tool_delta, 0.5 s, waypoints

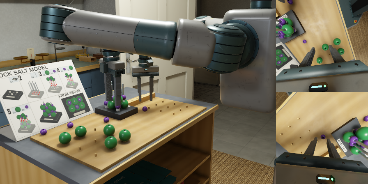R 30 425 1367, 0 100 0, -99 0 -11, 44. L -108 350 1109, 0 100 0, 55 1 -84, 64. Base. Camera 502, -1 27 96, 100 2 0

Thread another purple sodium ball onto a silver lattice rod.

R506506504500500500500 L417624568499500458500 B500500500
